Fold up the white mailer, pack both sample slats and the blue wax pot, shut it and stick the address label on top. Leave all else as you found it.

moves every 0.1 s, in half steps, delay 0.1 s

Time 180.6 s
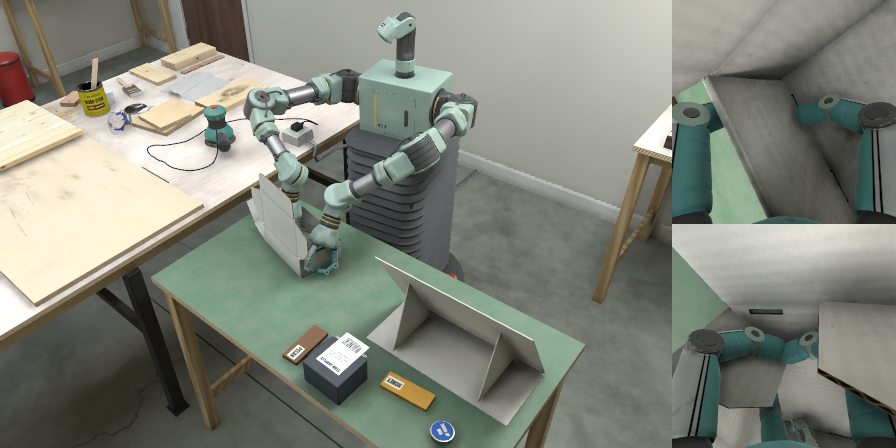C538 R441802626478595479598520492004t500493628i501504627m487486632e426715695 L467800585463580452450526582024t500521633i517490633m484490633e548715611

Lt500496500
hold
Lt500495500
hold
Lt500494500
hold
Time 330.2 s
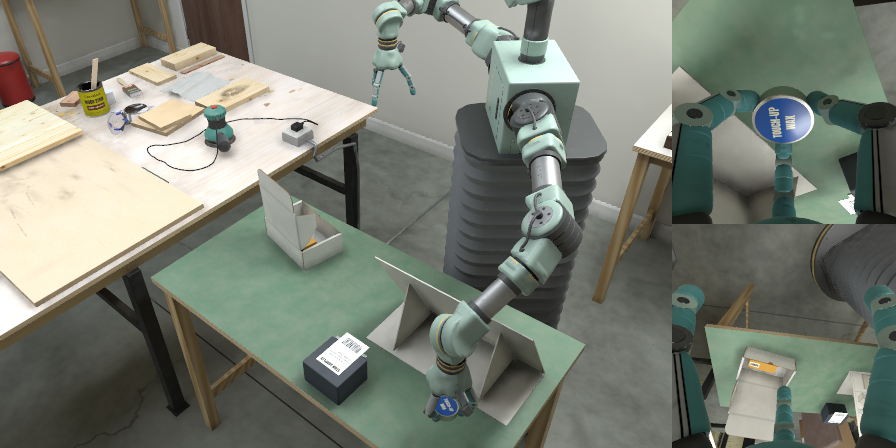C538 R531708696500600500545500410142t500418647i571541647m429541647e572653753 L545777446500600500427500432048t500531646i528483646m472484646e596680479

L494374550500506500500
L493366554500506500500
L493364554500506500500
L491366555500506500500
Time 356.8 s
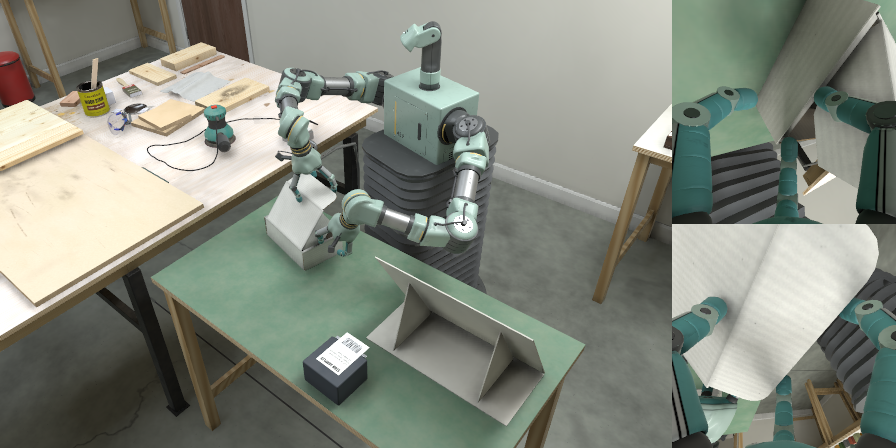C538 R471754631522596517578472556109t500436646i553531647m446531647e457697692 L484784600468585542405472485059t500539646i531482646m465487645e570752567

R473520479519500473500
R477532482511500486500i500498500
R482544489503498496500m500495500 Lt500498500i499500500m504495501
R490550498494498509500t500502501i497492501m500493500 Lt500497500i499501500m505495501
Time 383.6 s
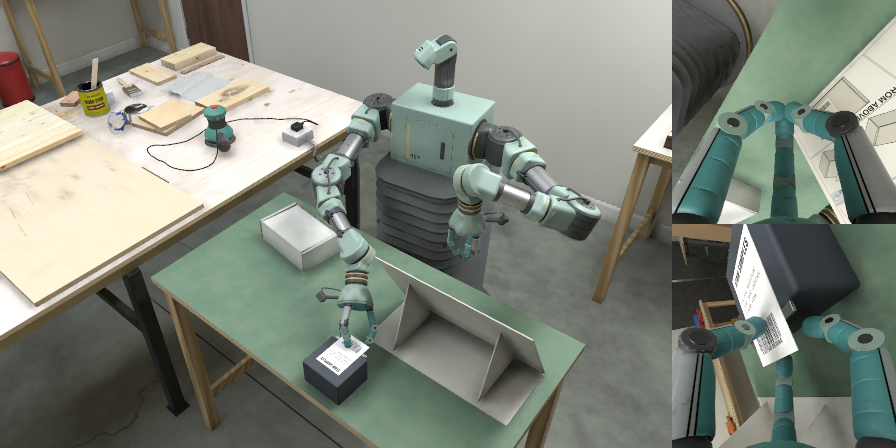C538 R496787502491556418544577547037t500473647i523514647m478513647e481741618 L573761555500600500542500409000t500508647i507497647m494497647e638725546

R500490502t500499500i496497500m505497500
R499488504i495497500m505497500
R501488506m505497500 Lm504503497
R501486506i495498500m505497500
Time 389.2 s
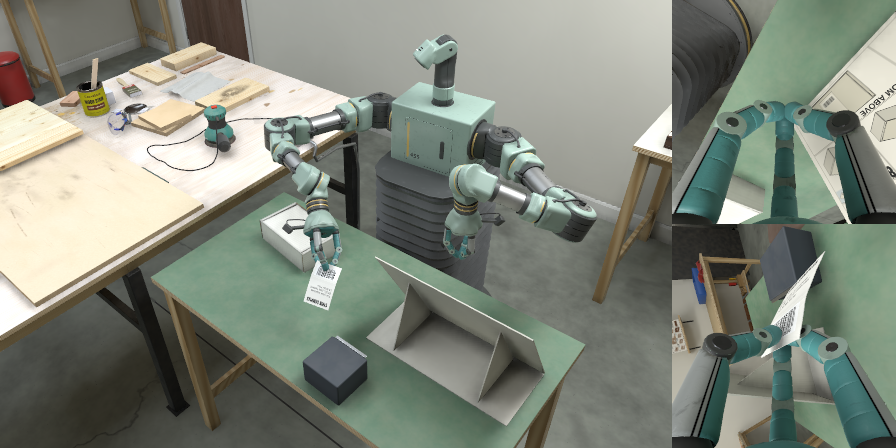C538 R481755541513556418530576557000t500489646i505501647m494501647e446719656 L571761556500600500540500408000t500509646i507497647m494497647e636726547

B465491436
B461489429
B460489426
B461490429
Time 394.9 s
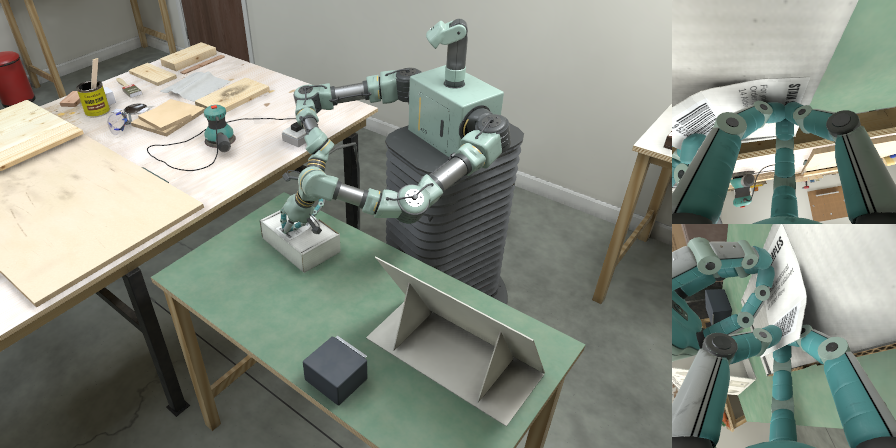C538 R463779629481557420547577544000t500489646i505501647m495501647e464736745 L448780614457587525466510406000t500508646i506497646m493497647e541746594

L504526503t500480488i476514481m525514480
Lt500471480i466520467m536520465
Lt500471479i465521465m536520464
Lm536520464
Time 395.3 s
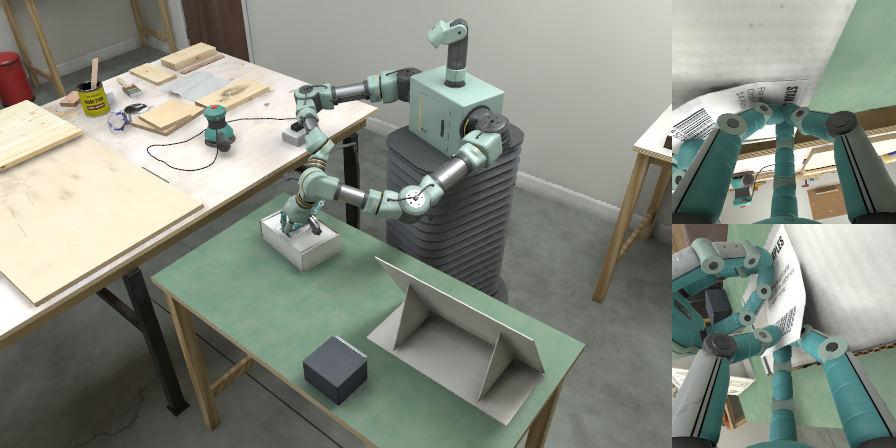C538 R463779629481557420547577544000t500489646i505501647m495501647e464736745 L447781614456586524466509406000t500506645i504497645m494498646e542747594

L505522505
Lt500472480
Lm537520464
Li465521465
Rt500508496i486494491m514494491
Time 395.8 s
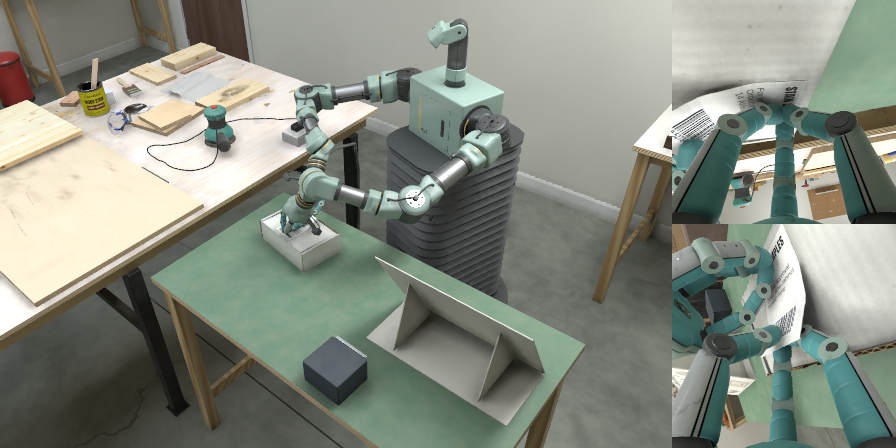C538 R463779629481557420547577544000t500489646i505501647m495501647e464736745 L447781614456586524466509406000t500505644i504496645m494497646e542747594

Rt500503498i494499495m505499495
Rt500498500i504504499m496504499
Rt500496501i507506500m493506500
hold
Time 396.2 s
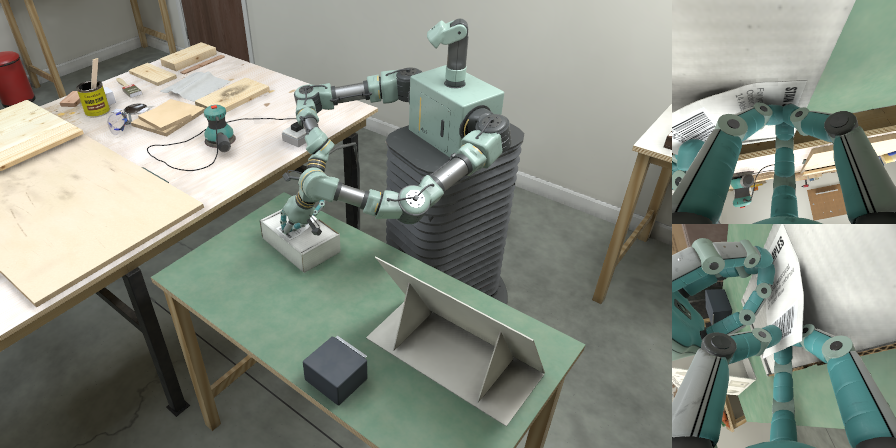C538 R463779629481557420547577544002t500488645i507504646m494503646e464736745 L447781614456586524466509406000t500505644i504496645m494497646e542747594

Rt500497501m493504501 Li465522465
Rm492504501
R506496501m492504502
Rm492503503
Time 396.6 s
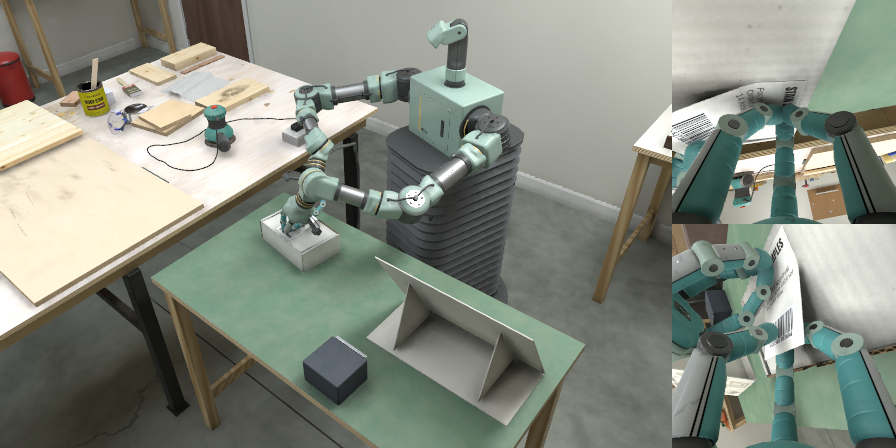C538 R463779629481557420547577544010t500485647i512507647m491506645e464736745 L447781614456586525466509406000t500505645i503496645m494497646e542747594

Rm492503503
R508496501i501500500m491503503
R510496504m490503503
R515494507
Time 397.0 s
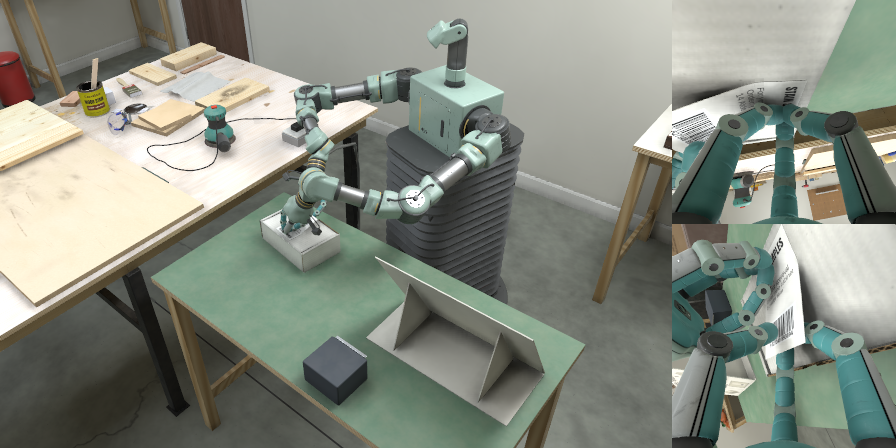C538 R463779629481557420547577544013t500485647i513507647m489508646e464736745 L447781614456586524466509406000t500505645i503496646m494498646e542747594

R520494516m498500501
R528490525t500494500i505503500m499501499
R535484534e501492520
R533468546t500493500i506504500m498502499e500480535
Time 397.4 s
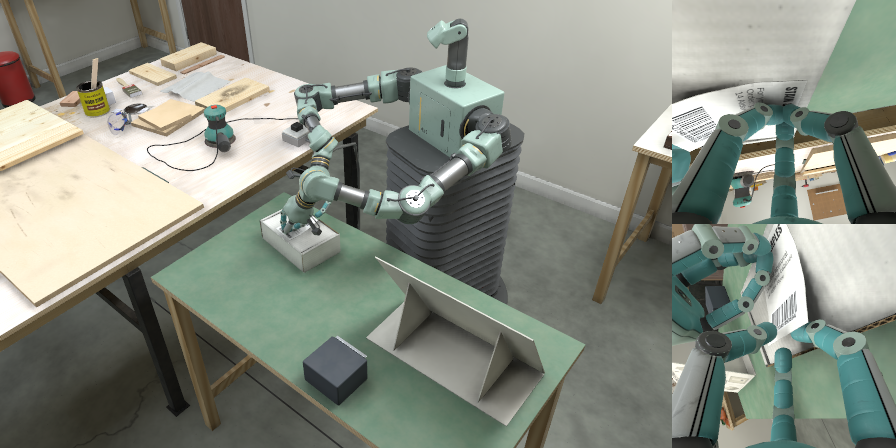C538 R467777632481557420547577544021t500482647i515508647m482510647e464736746 L447781614456586525466509406000t500505645i503496646m494498646e542747594

R522452559e499462553
R506442572t500493500i506504500m495503500 L505516507
R490436580t500486500i512507500m488507500 L507504507
R472434578t500486500i513507500m488507500 L516492515
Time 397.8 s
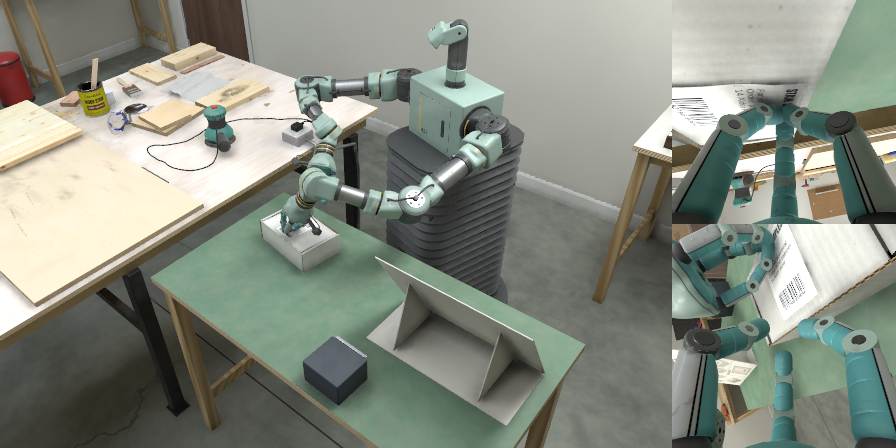C538 R470770642481557420547577544033t500475647i521512647m479512647e464731755 L447781614456586524466509406000t500505645i503497646m494498646e542747594

R459436574 L530480527
R452438569e519454576 L543480534
R450438569e522452573 L547494534e523522486
R448438566 L538516527
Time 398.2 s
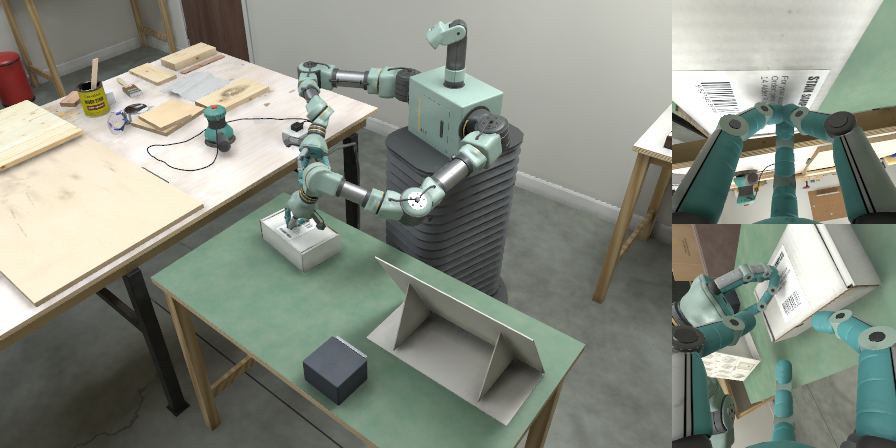C538 R463760654481557420547576544058t500463647i532519647m468518647e467724770 L452779618457587525466510406000t500506645i504497646m494498647e543747592

R448444566 L524534516
R454452555 L509530506
R467464539 L506524503
R482482519 L504526503
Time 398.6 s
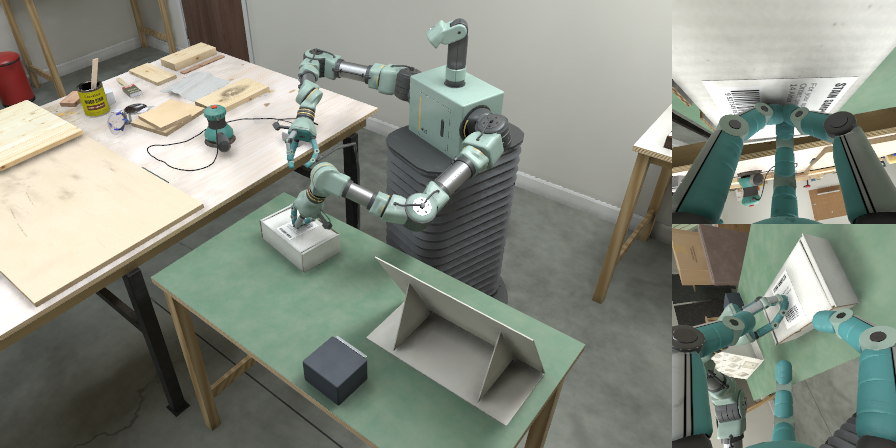C538 R455751665481557420547577544059t500462647i533519647m468518647e471717781 L455781621456586525466510406000t500505645i504497646m494498647e546751591

R493490507
L504518503
L506506503
L514492511
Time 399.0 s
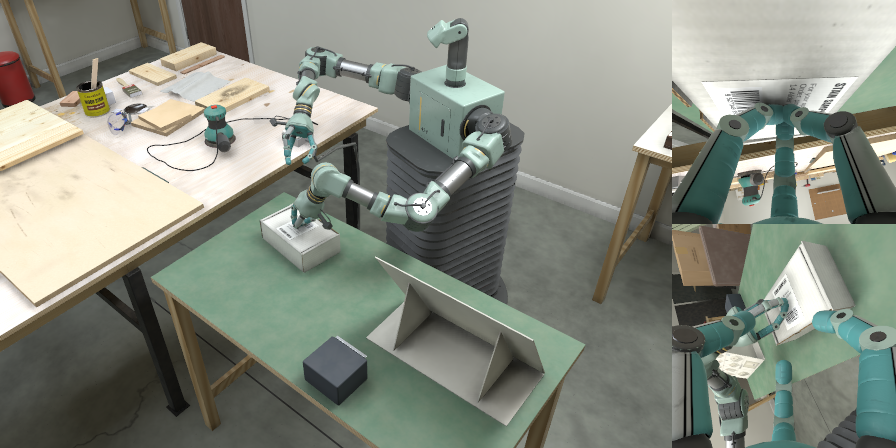C538 R453749667481557420547577544059t500462647i533519647m468518647e473716784 L455781621456586525466509406000t500505645i503496646m494498647e547751591

L529478523
L539476531
L543490532
L536514526
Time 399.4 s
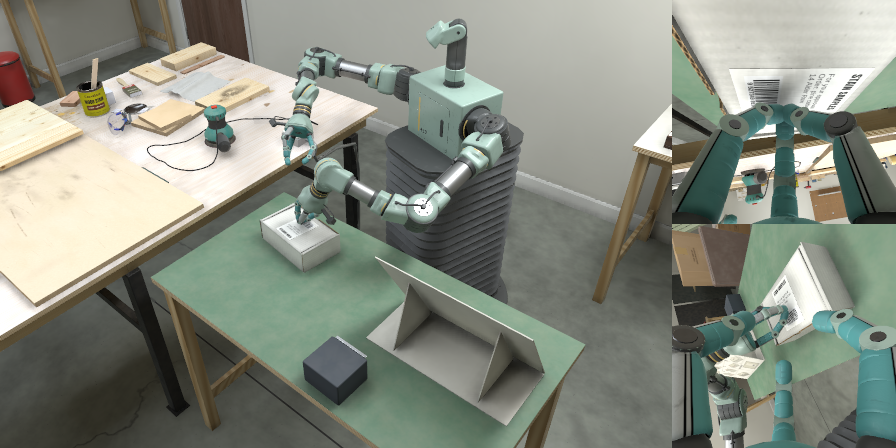C538 R453749667481557420547576544059t500462647i533519647m468518647e473716784 L459779624457587525467510406000t500506645i504497646m494498647e548751590

L524534516
L511534506
L504526501
L504526501
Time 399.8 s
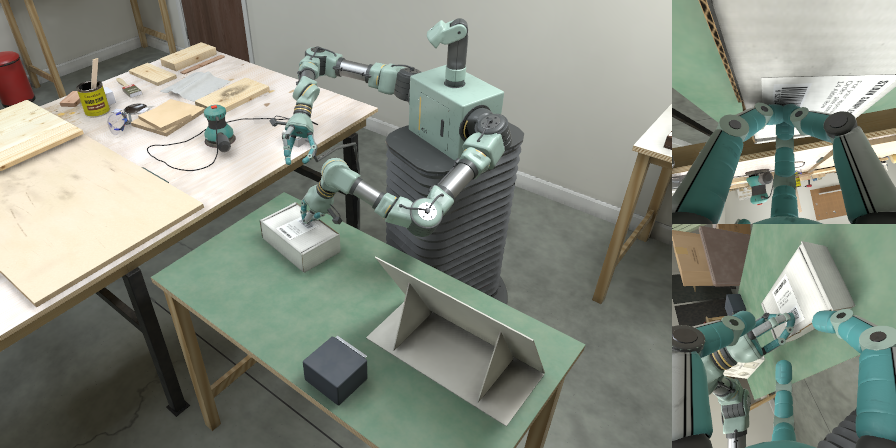C538 R453749667481557420547577544059t500462647i533519647m468518647e473716784 L463781627456586525466510406000t500505645i503496646m494498647e550754588

hold
hold
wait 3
R501500496
hold
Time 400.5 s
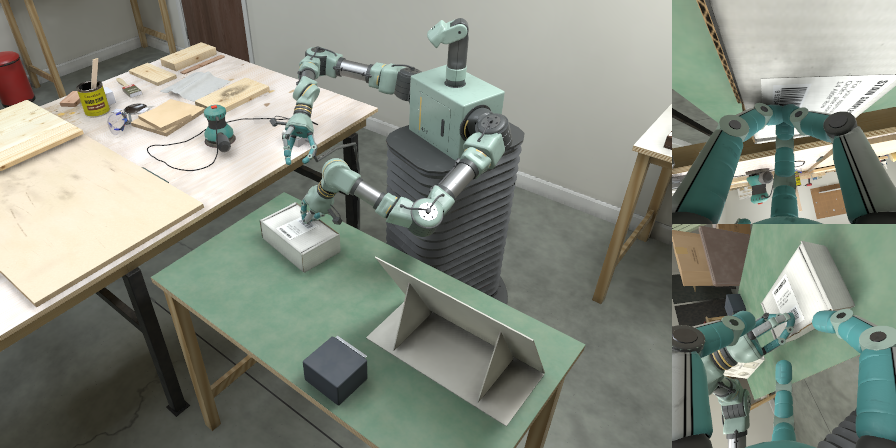C538 R453749667481557420547577544059t500462647i533519647m468518647e473716784 L463782627456586525466509406000t500505645i503496646m494497647e550754588

hold
hold
Lm538521463
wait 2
L506504501
L508482499t500473480i466522465m537520463
L522456492t500485489i478515479m525513478
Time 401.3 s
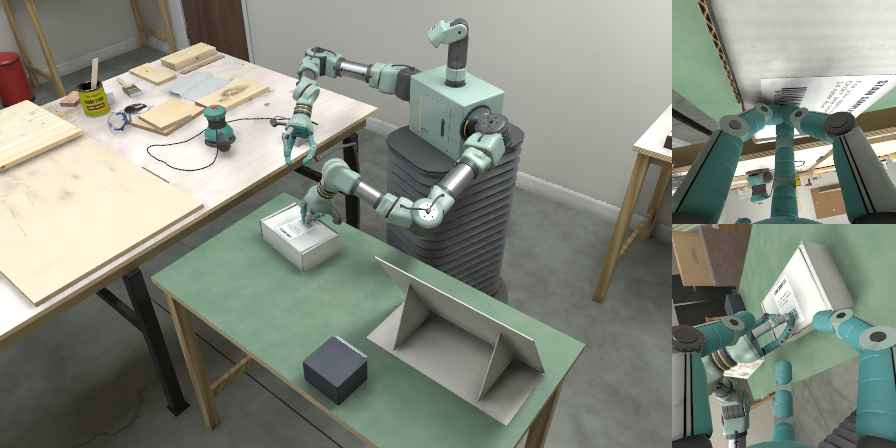C538 R453749667481557420547577544059t500462647i533519647m468518647e472716783 L463782627456586525466509406000t500505645i503496646m494498647e550754588

L535428484t500511499i505498496m497497495
L555412475496500497500t500527501i526486500m476485499
L570414469495500495500i528484502m474483501
L581420465489500492500t500523502i524486503
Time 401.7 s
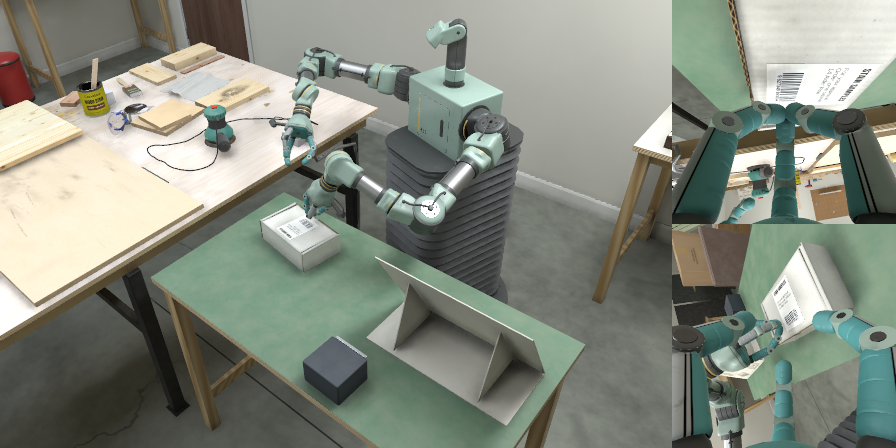C538 R452749667481557420547576544059t500462647i533519647m468518647e473716784 L467773625457587525467510406007t500515644i508495643m490495644e552748584

L587428464488500490500
L589432465484502487500
L593434465484502485500
L593432465482500485500
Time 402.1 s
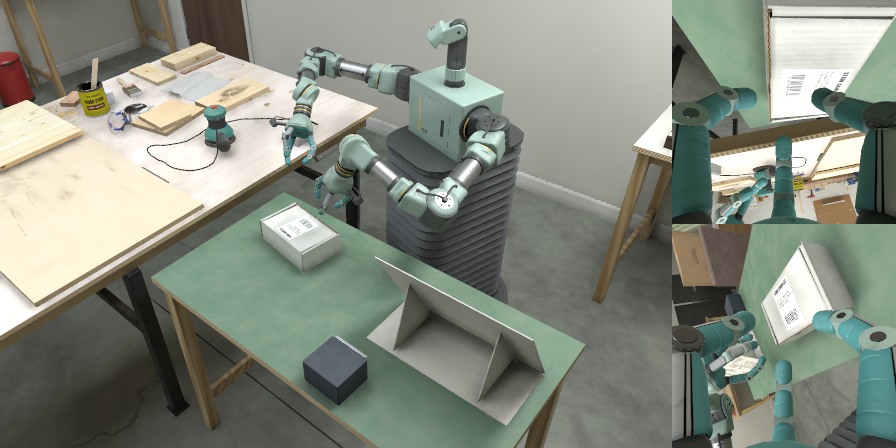C538 R453749667481557420547576544059t500462647i533519647m468518647e473716784 L481760619462591518467505406058t500537646i532481647m468482647e559737577

L589436466484500485500
L563454476488500490500
L535476488
hold
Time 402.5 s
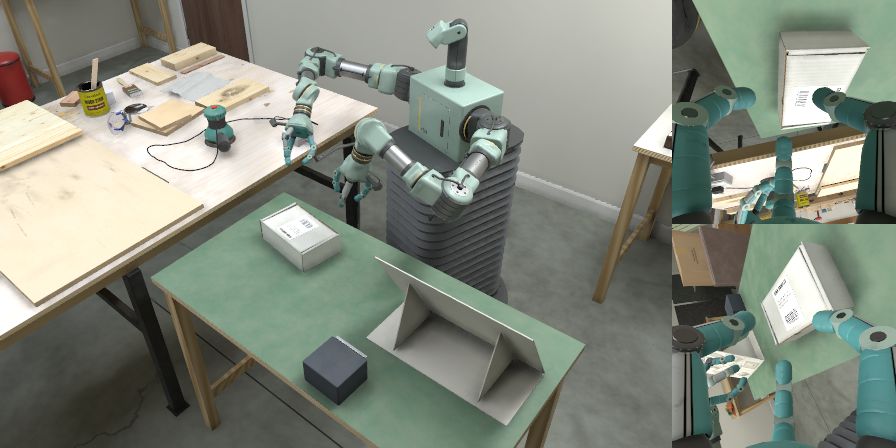C538 R453749667481557420547577544059t500462647i533519647m468518647e473716784 L495750613469595510467499406059t500537646i532481647m468481647e566725571

L502498498500500498500
hold
hold
hold
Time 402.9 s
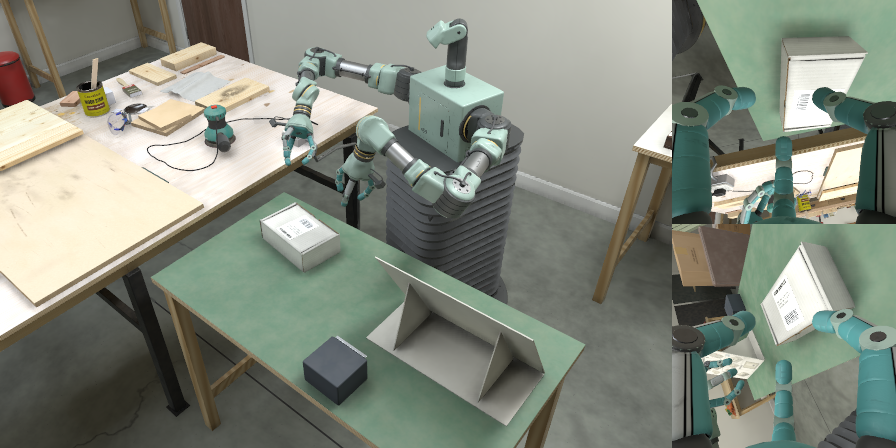C538 R453749667481557420547576544059t500462647i533519647m468518647e472716784 L497750612470595509467499406059t500537646i532481647m468481647e566724571

hold
hold
hold
hold
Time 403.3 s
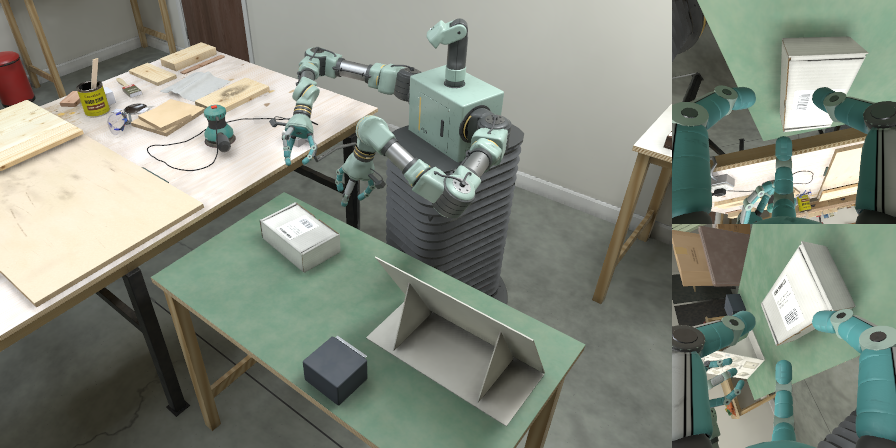C538 R453749667481557420547576544059t500462647i533519647m468518647e473716784 L497750612471595509467499406059t500537646i532481647m468481647e566724571

hold
hold
hold
hold
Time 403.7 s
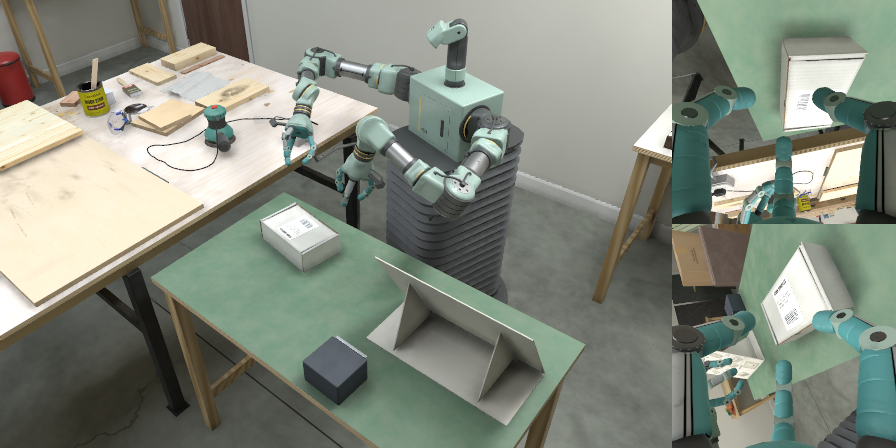C538 R453749667481557420547576544059t500462647i533519647m468518647e473716784 L497750612471595509467499406059t500537646i532481647m468481647e566724571

done
